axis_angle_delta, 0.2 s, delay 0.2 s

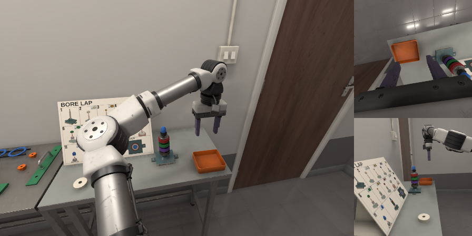R 699 -233 220, -1 0 -100, 0 100 0, 62. Base. Camera 258 -19 552, 85 -19 -50, -22 -98 0

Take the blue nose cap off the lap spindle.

position: 7.0 7.3 0.2; rotation: 0.62 -0.74 0.28 0.3
